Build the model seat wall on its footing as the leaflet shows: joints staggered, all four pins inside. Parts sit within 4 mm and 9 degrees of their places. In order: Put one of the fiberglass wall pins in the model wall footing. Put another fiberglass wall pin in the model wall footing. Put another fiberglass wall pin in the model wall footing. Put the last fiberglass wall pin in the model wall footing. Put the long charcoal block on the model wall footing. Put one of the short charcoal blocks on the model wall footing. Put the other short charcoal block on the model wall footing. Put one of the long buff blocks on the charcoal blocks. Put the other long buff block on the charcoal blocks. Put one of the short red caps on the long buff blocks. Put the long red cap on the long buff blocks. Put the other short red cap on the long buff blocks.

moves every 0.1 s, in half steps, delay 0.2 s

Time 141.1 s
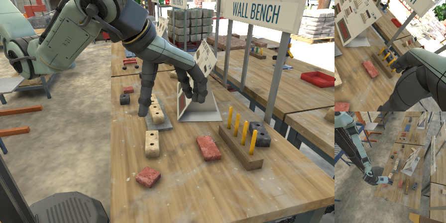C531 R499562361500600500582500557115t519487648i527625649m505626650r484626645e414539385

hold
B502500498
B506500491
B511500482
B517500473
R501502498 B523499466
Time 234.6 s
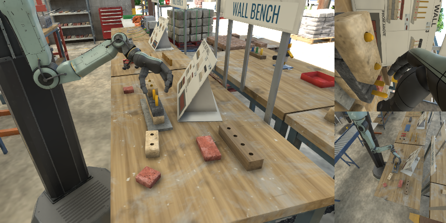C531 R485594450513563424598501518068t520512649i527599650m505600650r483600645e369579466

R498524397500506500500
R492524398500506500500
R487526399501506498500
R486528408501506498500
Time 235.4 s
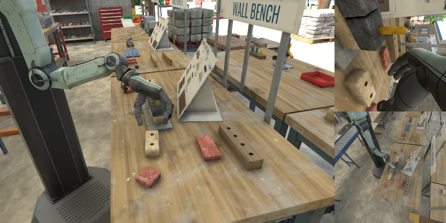C531 R483605407506565424600501508068t520512649i527599650m505600650r483600645e367579464

hold
hold
R502500501
hold
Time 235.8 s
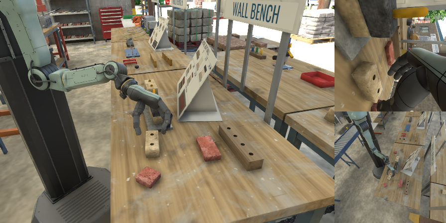C531 R482610404505565424600501508068t520512649i527599650m505600650r483600645e367579464

R500510500
R500526500t500502500m500499500r500499500
R500538500t500504500i500496500m500496500r500496500
R500546500t500505500i500498500m500499500r500494500
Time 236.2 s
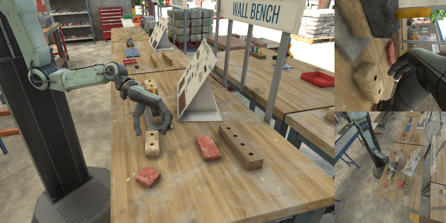C531 R482612404506565424600501508068t520512649i527599650m505600650r483600645e367579464

R500544500t500501500i500500499r500499500
R500536500t500502500i500498500m500497500r500498500
R500520500t500504500i500495500m500495500r500496500
R500508500m500495500r500495500
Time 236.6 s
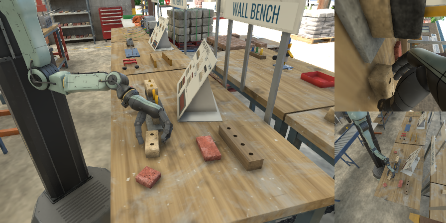C531 R482621404505564424600501508063t520516649i527597650m505598650r483596645e366579464

Rt500504500i500495500m500495500r500495500
Rt500504500i500495500m500495500r500495500
Rt500504500i500495500m500495500r500495500
Rt500504500i500495500m500495500r500495500
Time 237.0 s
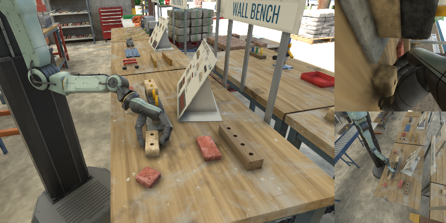C531 R482623404506565424600501508051t520521649i527591650m505591650r483591645e366579464

Rt499499500i500495500m500495500r500495500
Rt500502500i500498500m500499500r500496500
Rt500510498i500495499m500499499
Rt501518497i500493498m500498499
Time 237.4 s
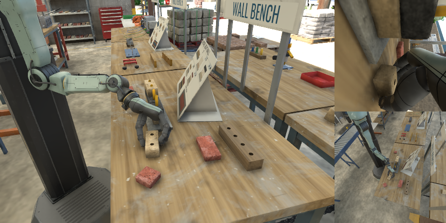C531 R482623404506565424600501508046t520521649i527586650m505586650r484584645e366579464

R500498500t501521496i500490498m500496499
R502484501t501519497m500495499
R502466501t501519496i499488497m500493498r500498500
R502440501i499487497
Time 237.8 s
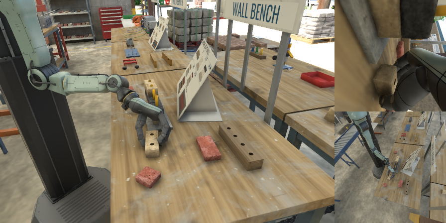C531 R482623404505565424600501508043t520525649i528587650m505587650r484582645e366579464

R499418504
R501406516
R506408531498498499500
R508416549498496499500
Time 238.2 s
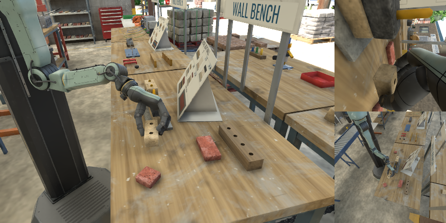C531 R482609404506565424600500508043t521525649i527587650m505587650r484581645e366579464

R510424567500494500500
R508434581500494500500
R507444589500492500500
R503458592500492500500
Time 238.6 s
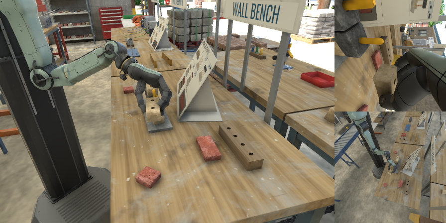C531 R484592416509564424599500512043t521525649i527587650m505587650r484581645e369579464

R499474594500490500500
R493492592500490500500
R490504585500492500500
R491510569500494500500
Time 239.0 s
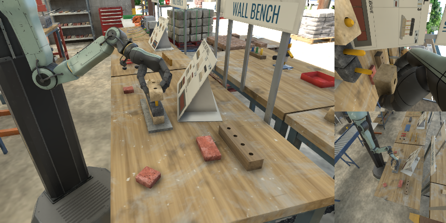C531 R485584437515564425598500519043t521525649i527587650m505587650r484581645e370579465

R493510549502496501500t499518496
R496506527
R498502511500498500500
hold
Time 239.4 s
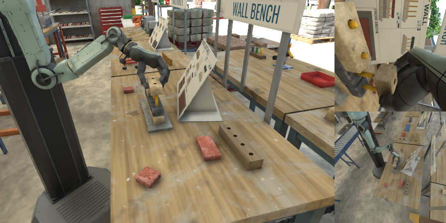C531 R484586450517564426597500523043t521525649i527587650m505587650r484581645e367579466

hold
R500504500501498503500
R500514500499496504500
R500522500
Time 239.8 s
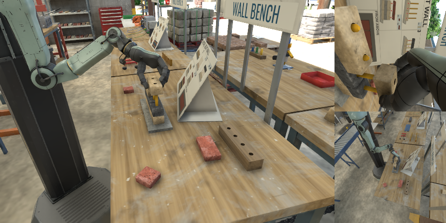C531 R483587451518564426597500524043t521525649i527587650m505587650r484581645e367579466

R497526501499500502500
R497536501
R497542501
R497540501
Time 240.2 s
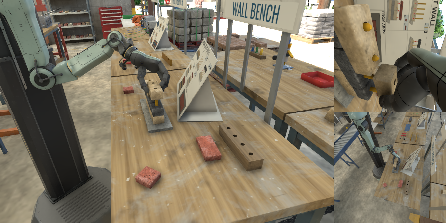C531 R483592451517564425597502525043t521525649i527587650m505587650r484581645e366579465

R499532502
R500516500t498519496
hold
hold
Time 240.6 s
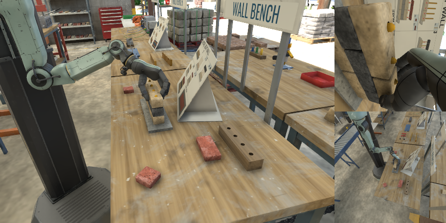C531 R483601451517564425597502525043t521525649i527587650m505587650r484581645e363579465

R499498502r500497499
R500500500t499514497i500491498m501495499r500498499
Rt500505500i500497500m500498500r500499500
R500500500t500499500i500501500m500501500r500502501
Rr500503501
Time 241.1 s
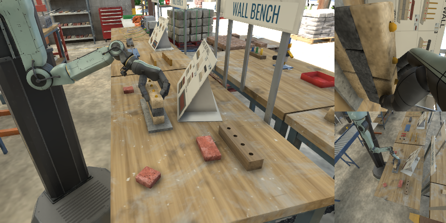C531 R483601450518564425597502525043t520525649i527587650m505587650r483579645e363579465

R500498500t500501500r500501500
R500484500r500501500
R500466500t500499500i500502500m500502500r500503500
R500448500t499495499i500506500m500505500r500507500
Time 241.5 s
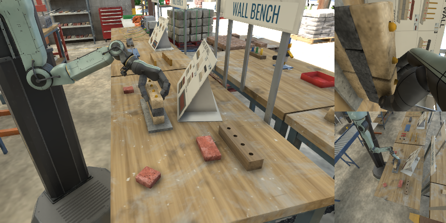C531 R483600450518564425597502525046t520523649i527588650m505588650r483581645e363579465

R500440500t499492499i500508500m500508500r500512500
R500448500t500495500i500505500m500505500r500512500
R500462500t500498500
R500482500
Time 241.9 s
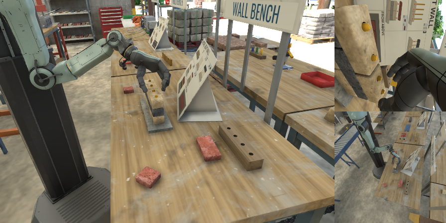C531 R483589450518564425597502525059t519517648i527595650m505595650r483591646e366579465

Rt500501500
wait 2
Rt500499500i500502500
Rt500493501i498509501m500489496r500493498
Rt500483501i496518501m501469477r501473486
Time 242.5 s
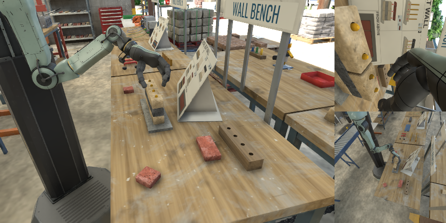C531 R483585450518564425597502525060t519517649i527596650m505595650r483597646e368579466

Rt500476500i494524499m502462455r502454458
Rt500479498i495517498m502473451r503465448
Ri497509497m502490467r502484455
Rm501499487
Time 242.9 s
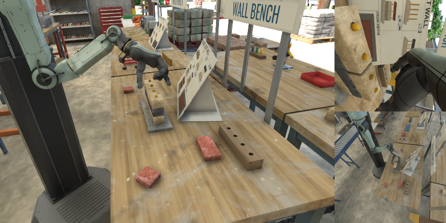C531 R483585451518564425597502525075t519495649i522620650m507557613r485555614e368579466

Rm500500495r500500491
Rr500500497
hold
hold
hold
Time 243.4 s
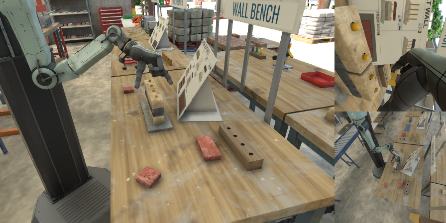C531 R483586451518564425597502525082t519487648i520625648m508553590r487548580e368579466

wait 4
R498500479500494500500t500501500i499492502
R497500454500488500500t500504501i499488502
R496504434498484499500t500507501i500487501
R494506423498482499500t500509501i500489500
R494508421498480499500t500510500i500496500
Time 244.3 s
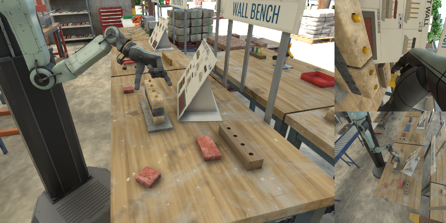C531 R483586446521564426596503529077t519489648i519617650m507553589r487548580e366579465

R495508422498480496500t500510500i500495500
R495512422497480498500t500504500i500498500
R494516421497480498500t500509501i501486500m500500499r500500498
R495518419498480499500t500501500i500499500m501500500r500500499
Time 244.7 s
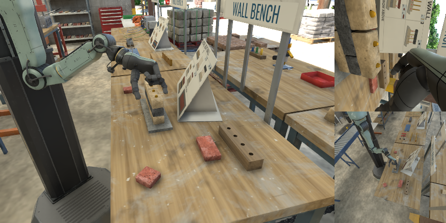C531 R482587429532563430590502543059t520502649i519607650m507553589r487548580e359579466

R497522420498480499500t500502500
R498526418498480499500i500502500m500500501r500500501
R494532416498480499500t500502500i500502500
R496538410498478496500i500501500
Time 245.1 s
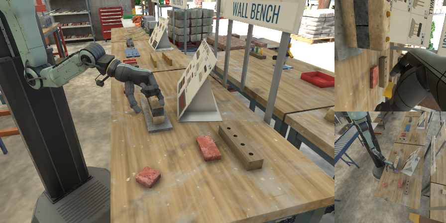C531 R482591411544562435583501556053t520506649i520603650m508553589r487548579e361579466

R495546405497476498500
R495548402498476499500
R496548407498478499500
R496550415498478499500
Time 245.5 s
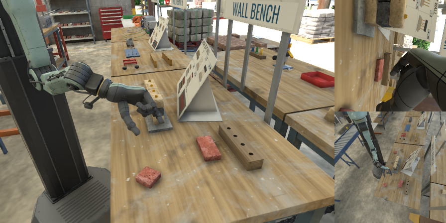C531 R481600392555560442572501570052t520508649i520604650m508553590r487548580e369579460

R495552419498480499500
R497544430498484499500
R499532448500488500500
R499520470500492500500
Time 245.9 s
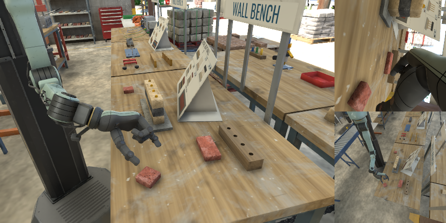C531 R480611372566558452559500581052t520508649i520604650m508553590r487548580e378576444

R498508489
hold
hold
hold
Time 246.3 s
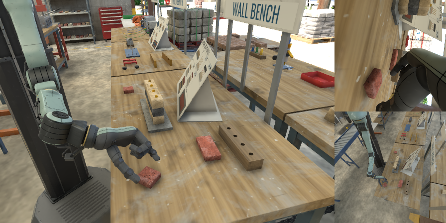C531 R480616365570557457553500585052t520508649i520604650m508553590r487548580e382573435

hold
hold
R502502501
hold
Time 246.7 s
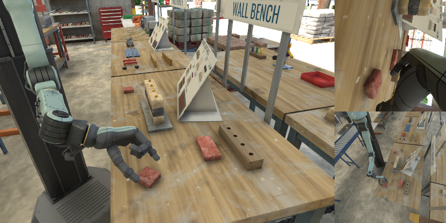C531 R480616365569558456553500585052t520508649i520604650m508553590r487548580e382573435

hold
hold
R501518498
R501536498i500498500
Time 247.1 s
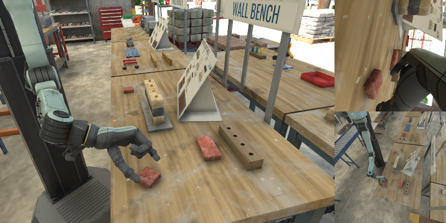C531 R480616365569558456553500585052t520508649i520604650m508553590r487548580e382573435

R501540498t500503500i500495500
R500534500i500495500
R500520500i500495500
R500506500499500502500t500503500i500495500
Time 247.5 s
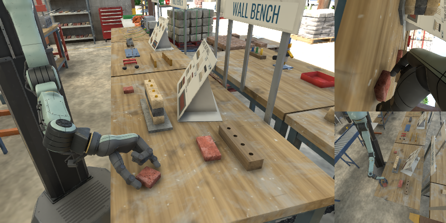C531 R481623365569558457553500585048t520509649i520600650m508553590r487548580e383573434

Ri500495500
Rt500503500i500495500
Rt500503500i500495500
Rt500504500i500495500
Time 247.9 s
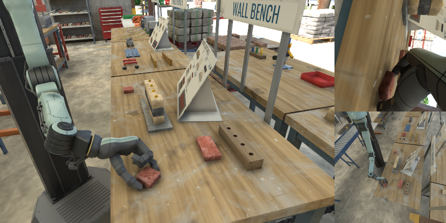C531 R481625365569558456553501585041t520513649i520594650m508553590r487548580e383573434

Rt500504500i500501500
Rt500504500i500502500
Rt500504500
Rt500500499i500499500
Rt501508499i501490499m500500498r500500498
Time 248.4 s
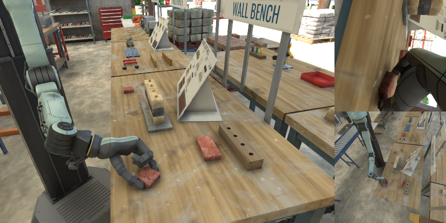C531 R480625365569558456553501585037t520517649i520593650m508553590r487548580e383573434

Rt501517497i502481497m500499496r500500496
Rt501523496i502477495
R500498500m500500496r500500496
Rt501524496i503477495m500500496r500500497
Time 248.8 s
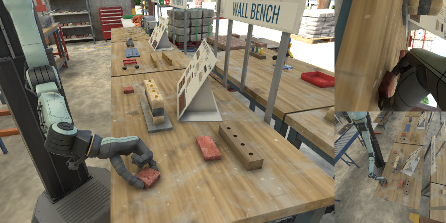C531 R481625365569558456553501585033t520519648i520590650m508552587r487548577e383573434

Rm500500496r500500497
Rm500500496r500501497
hold
R501488503m500500496r500501497
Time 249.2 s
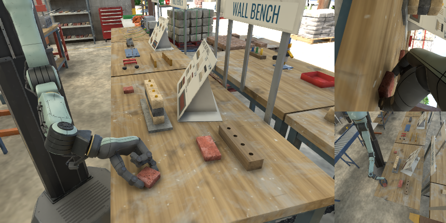C531 R481625365569558456553501585032t520520649i520590650m508552582r487548573e383573434

R499470504
R502456518500506500500m500501497r500501497
R504448544500514500500
R504450568498518499500
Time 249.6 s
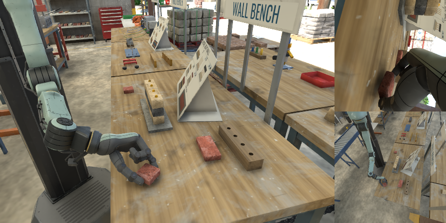C531 R481620366568558456554501584032t520520649i520590650m508552577r487550569e383573435

R506452587498522499500m500501499r500502499
R507456597500526500500
R507456599498526499500
R508458595499526497500
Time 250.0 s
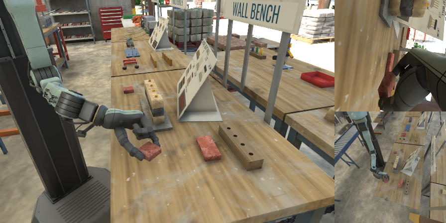C531 R482610381560558446566501575033t520520649i520590650m508554576r487552567e376578450

R506460587499524497500
R505462581501522498500
R507466575501520498500
R507468571501518498500
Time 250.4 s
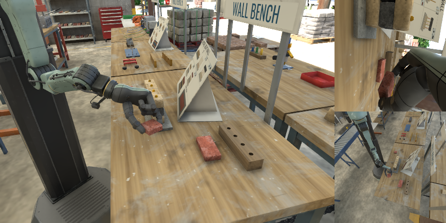C531 R483601401549558434580501560033t520520649i520590650m508554576r487552567e364579465

R506470569500518500500
R506470569500518500500
R506470569500518500500
R506468569500518500500
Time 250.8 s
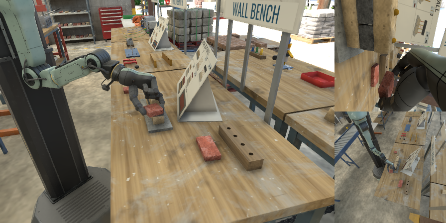C531 R484594416539558428588501548033t520520649i520590650m508554576r487552567e358579467

R506468572501520498500
R506468572501522498500
R505472567498520499500
R505482559500516500500
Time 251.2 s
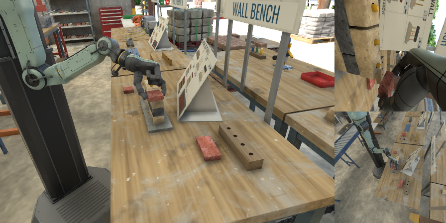C531 R485587432528558423594501534033t520520649i520590650m508554575r487552567e360579465

R504504539500510500500
R502522518500506500500
R499518504
R500506500
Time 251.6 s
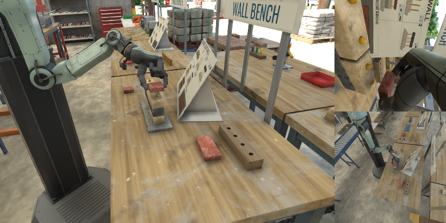C531 R485585443520557420597500524033t520520649i520590650m508554575r487552567e366579465

R500500500
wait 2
R500504500502500501500
R500508500503500502500
R497510501
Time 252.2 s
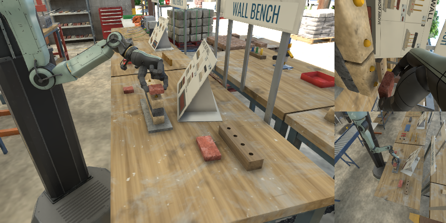C531 R485587443519557420597500524033t520520649i520590650m508554575r487552567e366579465

R497512501501500503500
R500518500501500503500
R500522500
R500516500
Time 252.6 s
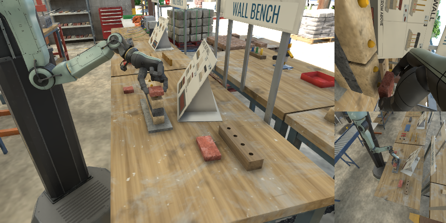C531 R485590443518559421597502524033t520520649i520590650m508554575r487552567e366579465

hold
hold
hold
Rt500519497i502481497
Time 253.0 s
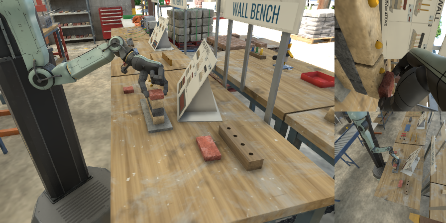C531 R485593443518559421597502523033t520520649i520590650m508554575r487552567e365579465

R500502500t500507499i501493499
Rt500499500i501500500
R500498500t501500500i501500500
R500482500t500501500
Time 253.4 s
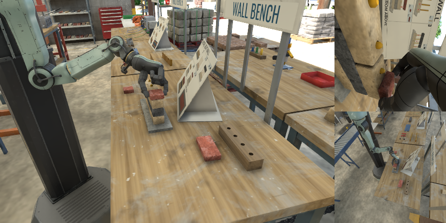C531 R485593443518559421597502523034t519519649i519590650m508554575r487552567e365579465

R502462497t500501500i499500500
R515452486503502499500t499499500i499502500
R529456472506502502500t500495500i500506500m500499502r500499502
R548476451511502502500t500492500i500509500m500499507r500497507
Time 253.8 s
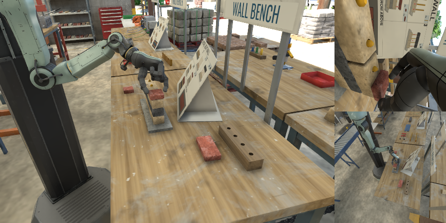C531 R486588443518559421597502524035t520518649i520591650m508554575r487552567e366579465

R566498436512504503500t500491500i500510500r500497508
R573512429513504502500i500507500m500500507r500498508
R574522427513504502500t500497500m500500507r500499505
R570530429513502502500m500499506r500500504
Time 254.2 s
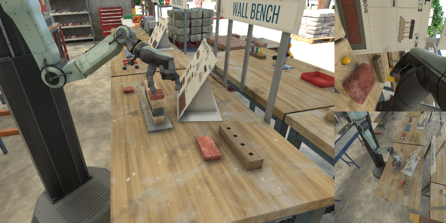C531 R497584432515566426598502521049t520509649i519602650m508553582r487549574e380578465

R569538431513502502500r500500502
R567546434513502502500
R564552435513502499500
R562558438513502499500
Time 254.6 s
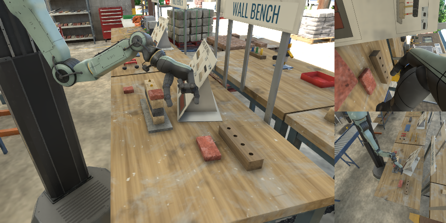C531 R513592416511573433598502519051t520507649i520604650m508552589r487548579e395574460

R560564441512502501500
R552566449510502500500
R544566457508502498500
R527556475506500499500
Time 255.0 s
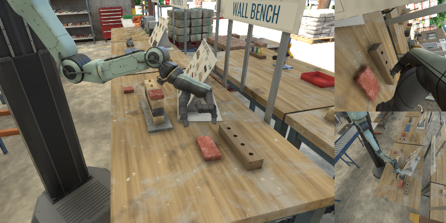C531 R526605403509579439599502517051t520507649i520604650m508552589r487548579e408568453

R511542491
R501524498
hold
hold
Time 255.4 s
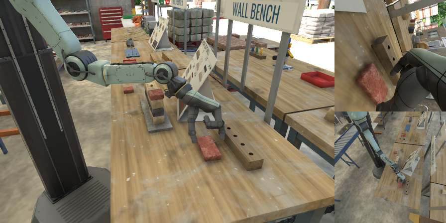C531 R531616398508581442599501516051t520507649i520604650m508552589r487548579e415564448

hold
R502518501
R502536501501500498500t500502500i500498500
R500540500t500505500i500495500
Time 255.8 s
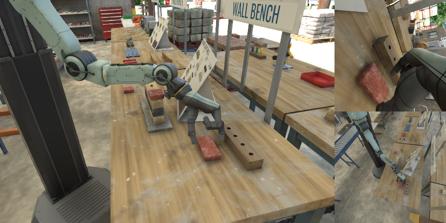C531 R531616398509581442599501516051t520507649i520604650m508552589r487548579e415564448

R500534500t500505500i500495500
R500520500t500505500i500495500
Rt500504500i500495500
Rt500504500i500495500
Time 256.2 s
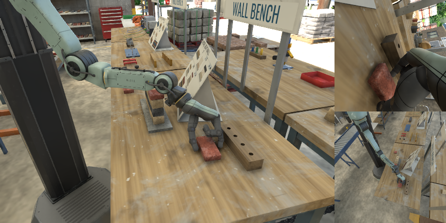C531 R531624398509581442599500516044t520512649i520599650m508552589r487548579e416564448

Rt500504500i500495500
Rt500504500i500495500
R500502500t500504500i500495500
Rt500504500i499500500
